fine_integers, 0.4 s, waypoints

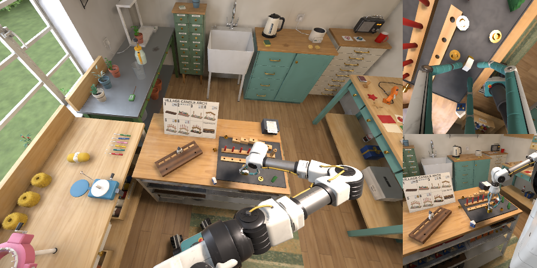R 321 -485 80, 0 0 -100, -86 51 0, 42, tips 0 -28 199, 24 14 199, -23 14 199. Base. Camera 50 -27 1174, 51 -23 -83, -40 -91 0
32098,-48473,8027,-15482,27301,-5,4208,0,-2787,19925,2378,1386,19894,-2316,1373,19901,0,0,0

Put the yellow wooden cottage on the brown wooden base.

32033,-48509,4311,-15431,27312,10,4174,0,-2766,19921,2381,1399,19889,-2293,1347,19896,3,10,0
